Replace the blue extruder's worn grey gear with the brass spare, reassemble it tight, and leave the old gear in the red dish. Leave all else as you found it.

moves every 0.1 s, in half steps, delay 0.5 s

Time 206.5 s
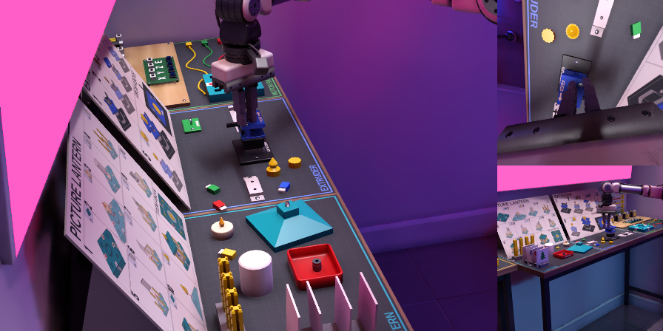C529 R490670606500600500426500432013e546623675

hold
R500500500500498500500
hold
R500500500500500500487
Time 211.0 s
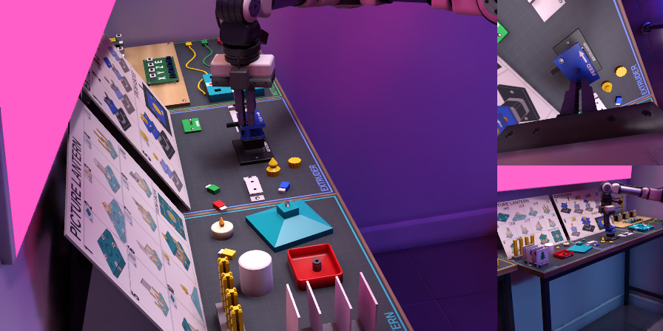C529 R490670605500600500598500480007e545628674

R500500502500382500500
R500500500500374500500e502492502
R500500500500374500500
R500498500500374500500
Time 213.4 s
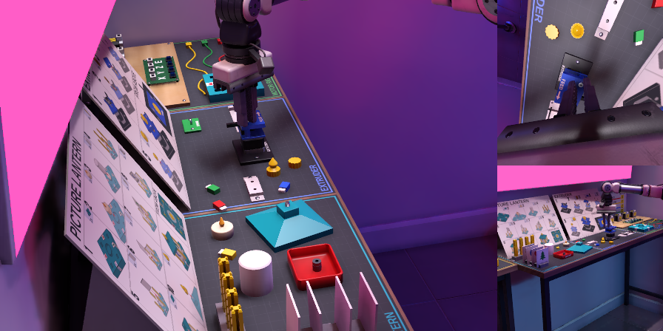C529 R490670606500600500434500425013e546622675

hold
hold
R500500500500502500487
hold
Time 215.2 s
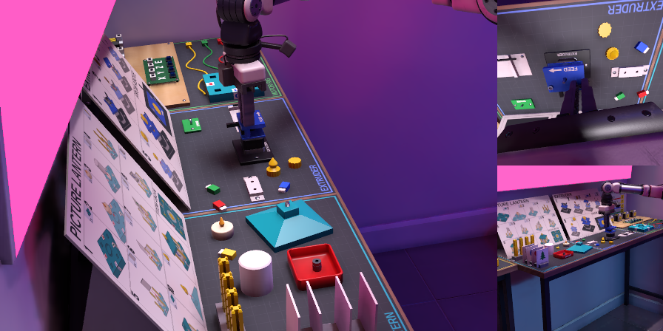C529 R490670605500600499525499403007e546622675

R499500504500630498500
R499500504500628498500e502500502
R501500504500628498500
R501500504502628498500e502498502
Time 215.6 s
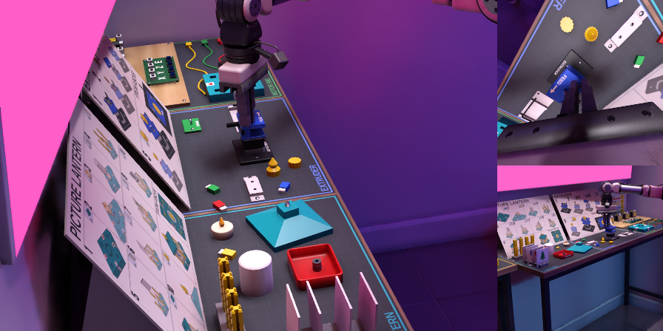C529 R490670605500600499445499416007e546622675

R501500504500628498500
R501500504500628498500e502500502
R503500505500628498500
R503500505500628498500
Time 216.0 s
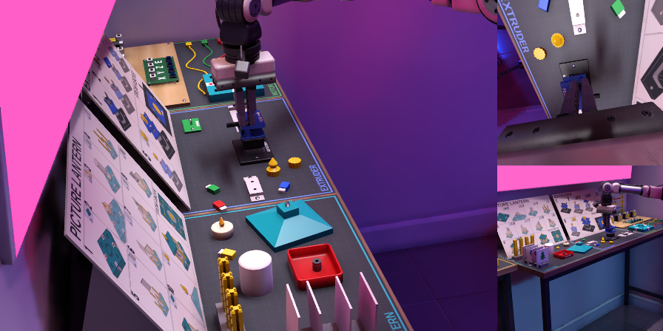C529 R490670605500600499401500488007e546623674

R503500505500628498500e498504498
R504500503500628498500
R504500503500628498500e500500500
R504500503500628498500
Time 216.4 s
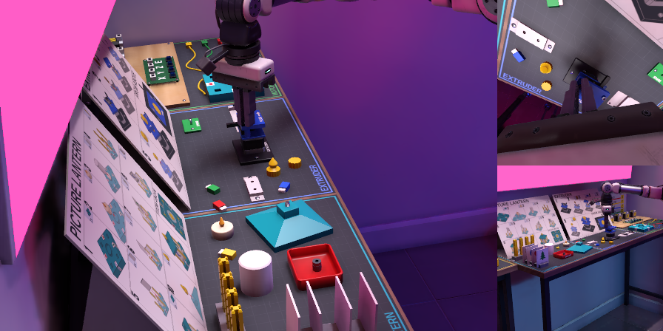C529 R489670605499600499427500568007e546624674

R504500501498628498500e500502500
R504500501498628498500
R502500500498626498500
R502500500500590498500
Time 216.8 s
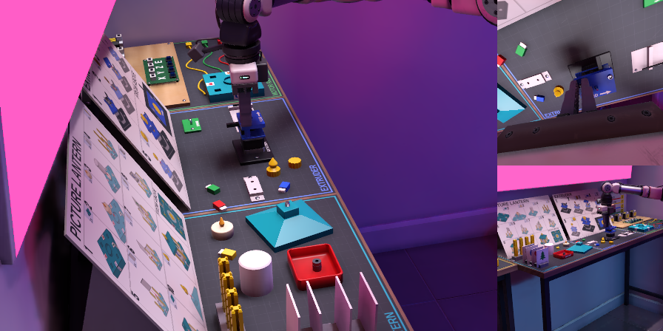C529 R489670605499600500505500600007e546625674

R502500500500542500500
R502500500500510500500
hold
hold
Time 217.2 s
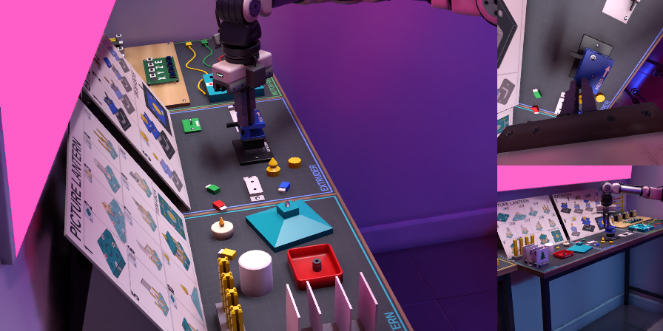C529 R489670605499600500580501560007e545626674

R502500498500500500510
R502500498500500500506
hold
hold
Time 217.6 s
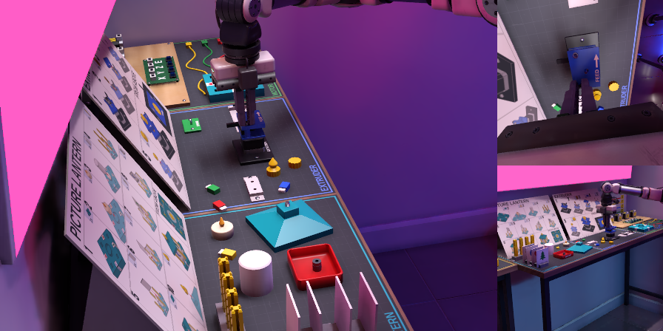C529 R489670605500600500597500524007e545627674

R500500500
hold
R500492502500496498500e500490500
R500474500500488498500e498474500
R500466500500484498500e496458499
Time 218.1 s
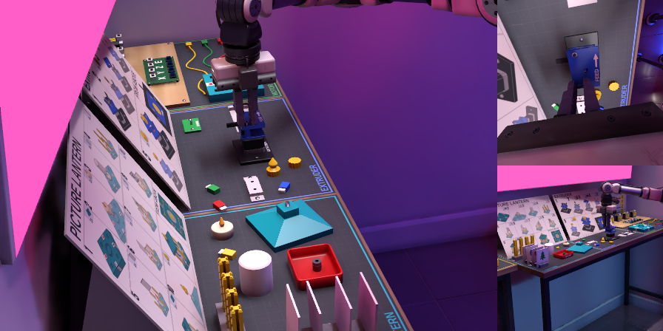C529 R490671605500600500597500524013e545627674

R500478500500488498500
R500492500
hold
hold
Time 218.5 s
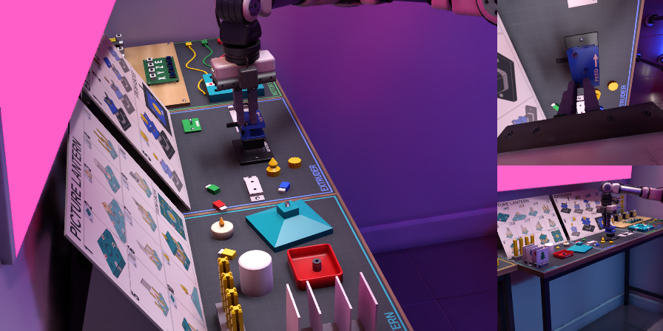C529 R490669605500600500597500526013e545627674

R505492521503462494497
R509484546508424489500
R510488571510402488500
R511498581514398488500
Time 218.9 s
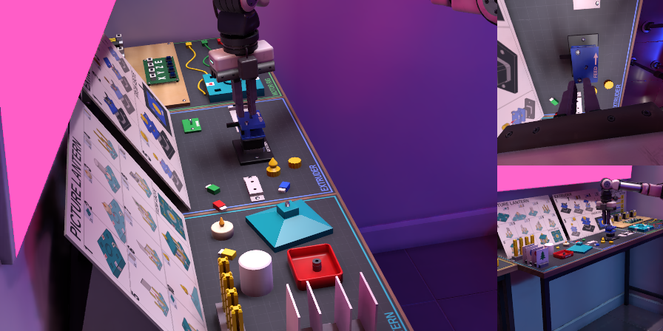C529 R490666605501600500595499532013e545621674

R511506589516394489500e539410535
R511506591518392491500e544406538
R509502593519394497500e554440543
R506506586518394499500e555488546
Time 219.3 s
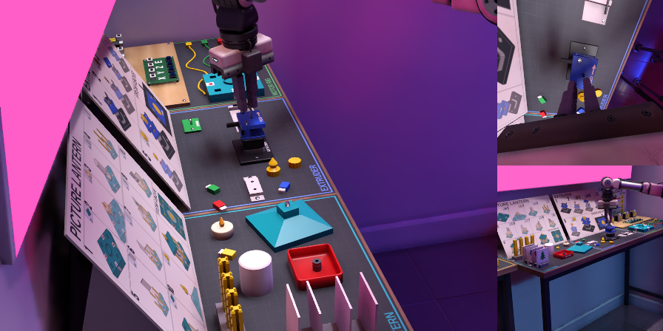C529 R491664611505600504579493561010e546620675

R502508587520394503500e570486552
R504506588519392505500e584490557
R504506584517392509500e599510561
R501508577514394511500e611522561
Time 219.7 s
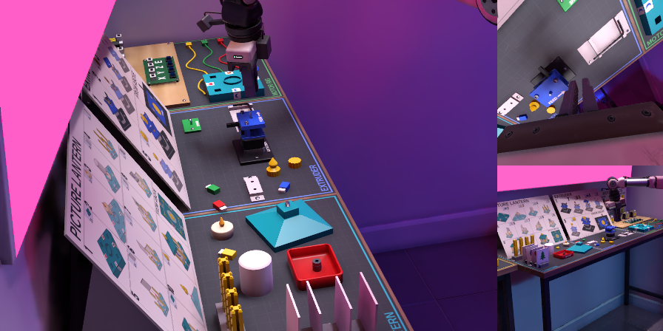C529 R493664629503598519518481596009e552608681

R498524559512394514500e613536553
R498540538510394516500e606546542
R497556516507400517500e596554532
R496562499503410517500e576550521
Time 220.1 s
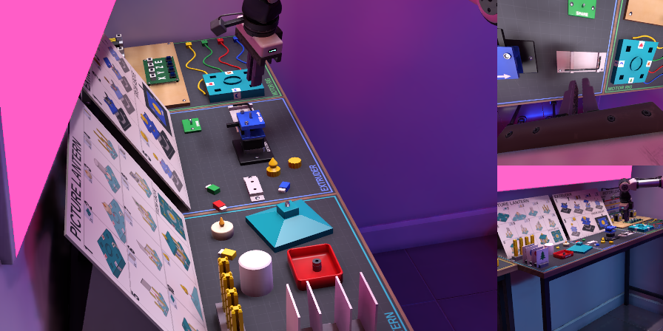C529 R494666646483595527450469581009e566606691

R497552493502432512500e549540510
R499538494501454508500
R501524496499476504500
R500516498500490502500
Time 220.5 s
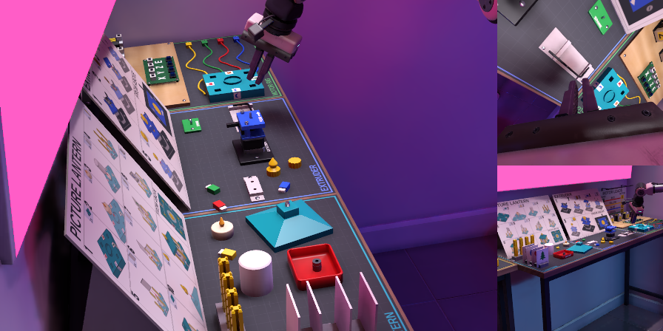C529 R494671656459590512413457526009e588612702

hold
hold
hold
R494510499
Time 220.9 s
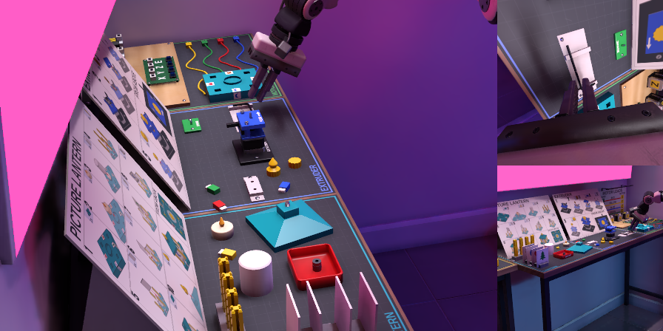C529 R494681655451587493414450488009e599620704

R490520498500498500500
R488524496
R490518498500498500500
R492512499
R494508499
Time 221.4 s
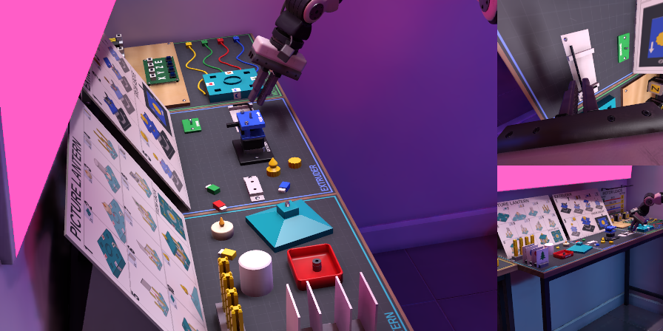C529 R494682655450586492415450486009e600622705

R498504500
hold
hold
hold
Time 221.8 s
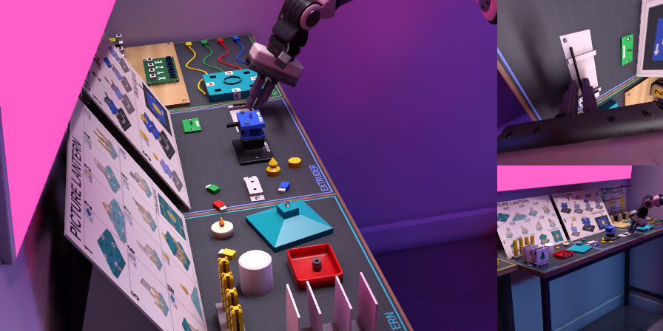C529 R492686655451586491415450485009e598624704

R500500500500500500491
hold
hold
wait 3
R500490500500502498500
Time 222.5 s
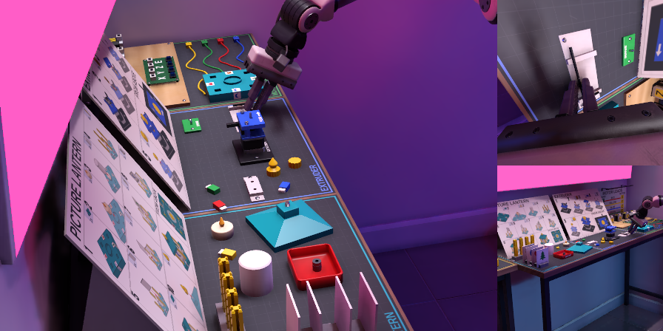C529 R491687655451586491415450485009e597625704

R500472500501506496500
R502454500502520486500
R504444503500542474500
R503446494498560461500e417428476
R501452480495568457500
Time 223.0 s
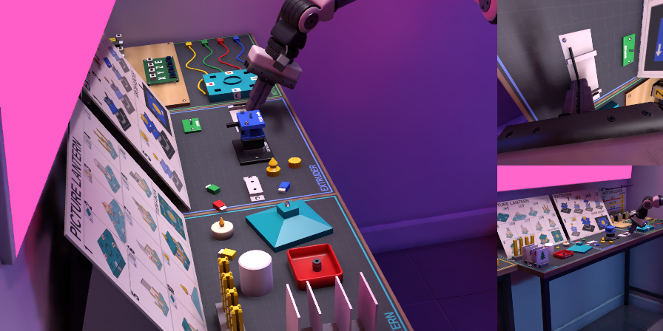C529 R491687655451586491415450485003e597625704

R496458463491570456500
R492464450485570457500
R490466441480570460500e411482451
R486466439476570462500e426492455
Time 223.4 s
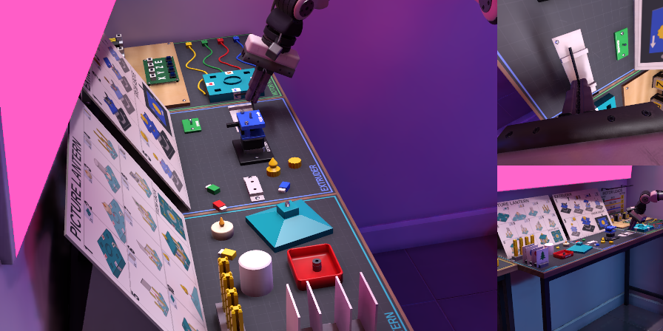C529 R492680655458591498409458497003e592619703

R484466437471570467500e445502464
R485466435466570470500e458518473
R481464432462570475500e474520484
R479464434459570479500e489524494
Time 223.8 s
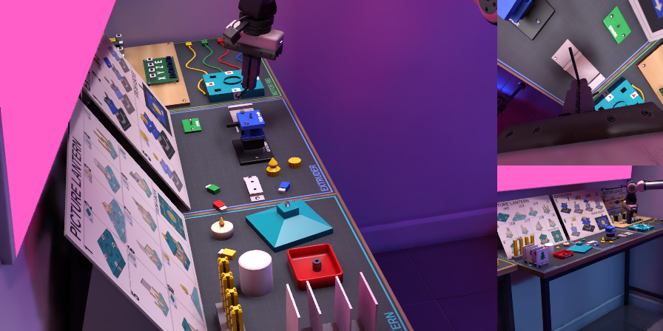C529 R491671649488599505411487543003e573609695

R475462433456572485500e501530504
R473462433455572488500e518534515
R473470443456568495500e529540523
R478490460462560500500e542548529
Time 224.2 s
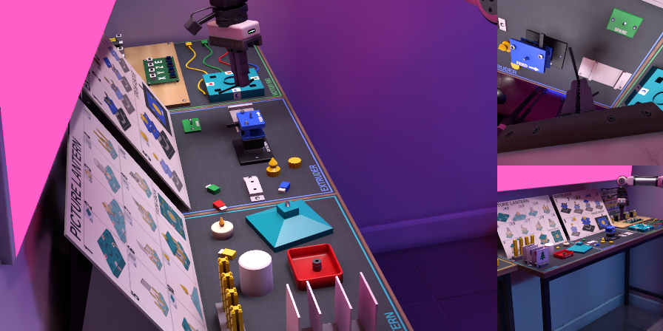C529 R488664636510598486442518579003e560609688

R486508475469548501500e542546527
R492518488479532503500e533538520
R496518497488518502500e526524514
R498514500e511512506
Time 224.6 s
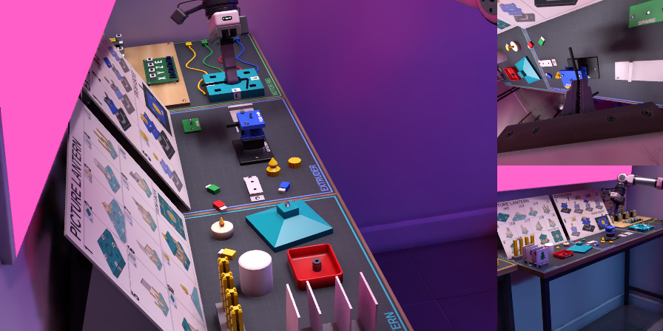C529 R483656623507588453488547587003e560614688

R500510500e506506503
Re502504500
hold
hold
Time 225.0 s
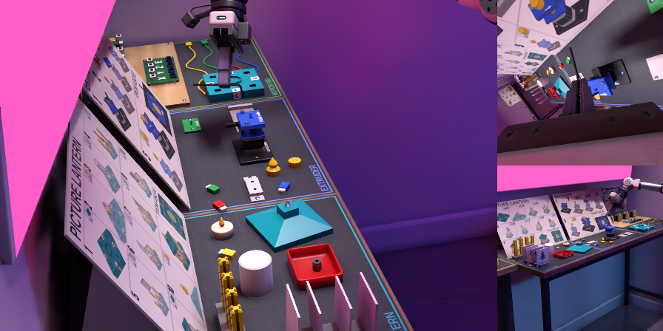C529 R480656617487576436516565574003e567623693

hold
R500506500500500502500
R500512500
R500516498502500502500
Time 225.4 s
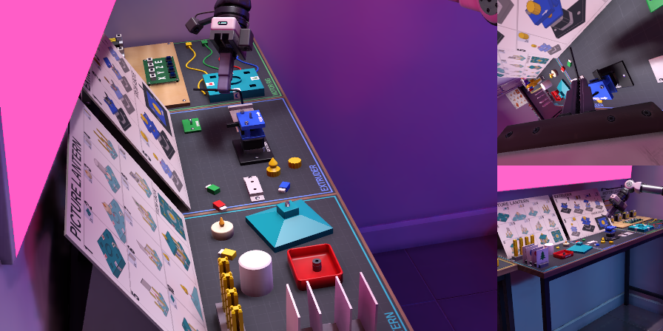C529 R479659617485574435518567572003e569625693

R500514498
R498512498
R498508500
R496506499
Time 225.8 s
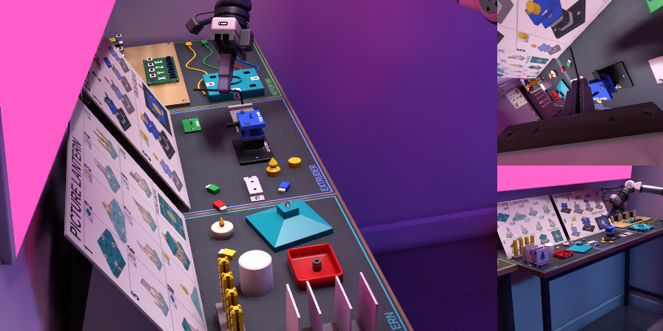C529 R479659617484574435518567572003e569625693

R498504500
hold
hold
R500500500496500501500
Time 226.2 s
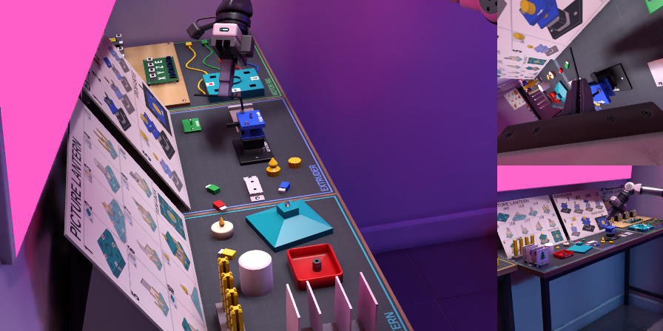C529 R479662616484574435517567572003e569626693

R502498500491500505500
R502498502485500506500
R501498504479500507500
R501500506475500506500e526548504
R501500506473500506500
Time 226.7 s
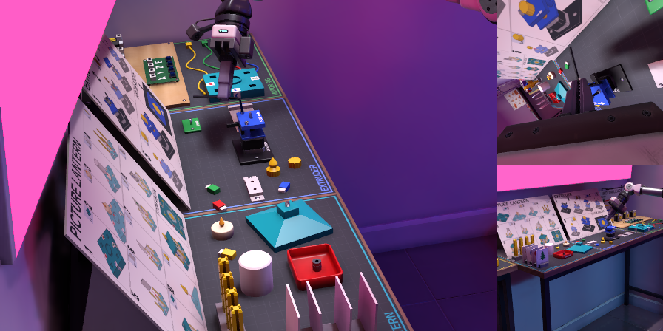C529 R479662616484574435517567572003e569627693

R501500506475494506500
R501502504479492505500
R501502506485506504500
R503502509491520503500
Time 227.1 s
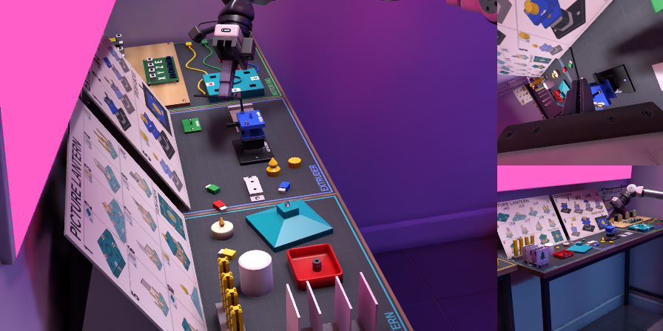C529 R479662617481567428515574566003e572633694

R501500504496504501500
R501500496498480500500
R499502496500482498500
R500502500502504500500e505494505
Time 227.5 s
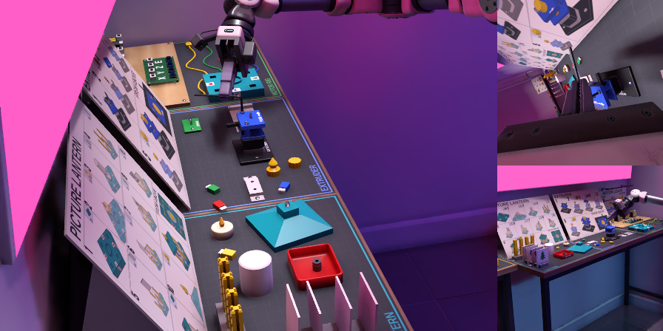C529 R480662618481553417510585552003e575643693

R501500504502512500500e518494511
hold
hold
R501502504500514500500
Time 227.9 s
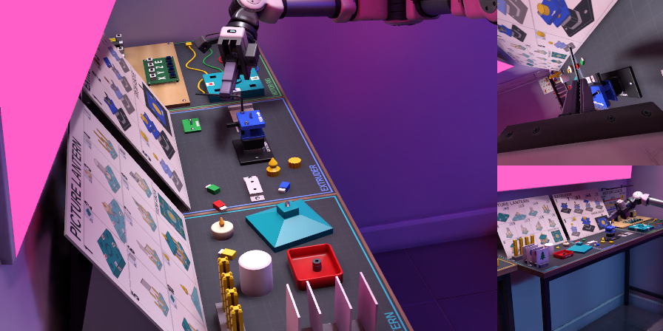C529 R480662618480549415510587548003e577647693

R501504508500530500500
R502504512500538500500e555492525
R504504513502538500500
R504504511502538500500
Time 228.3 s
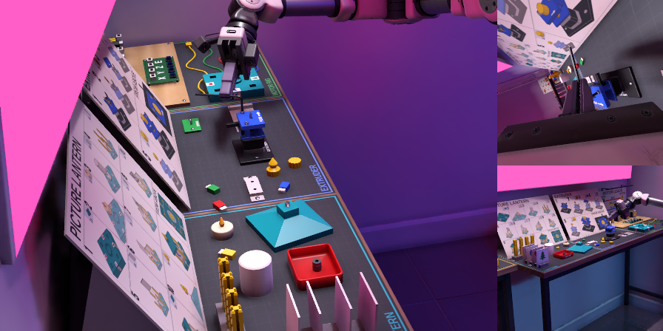C529 R480662618478549416511587548003e578646693

R504504511502538500500
R506504511502536498500
R506504511502538498500
R506504511500538498500e527430521
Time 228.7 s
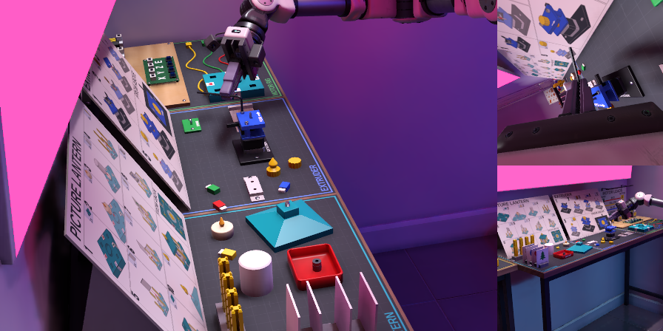C529 R480662620465549420519587545003e584646696

R509504510500538500500e524440516
R511504510500536498500e519478507
R511504508500536498500e518530499
R513504506500536498500e516566490
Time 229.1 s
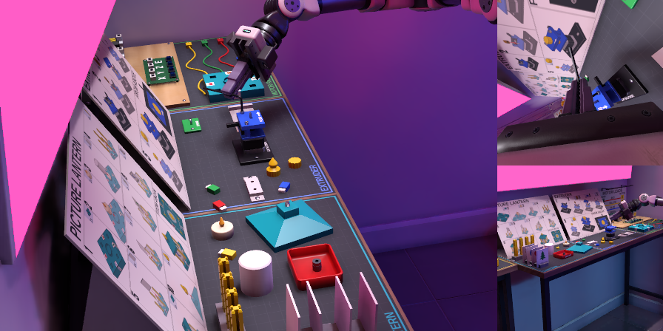C529 R481662621445549432530587539003e593640701

R513504506500538498500e509578483
R513504506498538498500e500576478
R513504506498538498500
R513504504498538498500
